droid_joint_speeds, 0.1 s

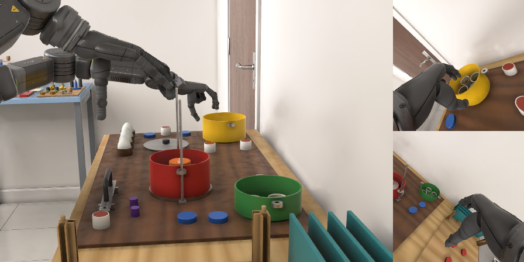R joints 134 70 -87 121 84 -76 45, 469 -259 302, 25 5 -97, 95 17 26, 96, tips 15 -12 123, 21 106 124, 4 106 125, -13 107 122, -28 104 102. L joints 112 63 -112 73 46 -39 64, 680 553 115, 36 19 -91, -81 -42 -41, 63, tips 15 -8 124, 24 -85 126, 6 -86 126, -10 -40 66, -21 -39 60. Torso joints 187. Base. Camera 496 -1108 456, 9 97 -24, 100 -9 -2

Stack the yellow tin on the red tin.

[0.00, 0.00, 0.00, 0.00, 0.00, 0.00, 0.00, 0.00, 0.000, 0.000, 0.000, 0.000, 0.000, 0.000, 0.000, 0.000, 0.000, 0.000, 0.000, 0.000, 0.000, 0.000, 0.000, -0.14, 0.00, 0.02, -0.01, -0.14, 0.07, 0.15, 0.45, 0.001, -0.049, 0.000, 0.000, 0.045, 0.000, 0.000, 0.049, 0.000, 0.000, 0.000, 0.000, 0.000, 0.000, 0.000, 0.000, 0.000, 0.000, 0.00]
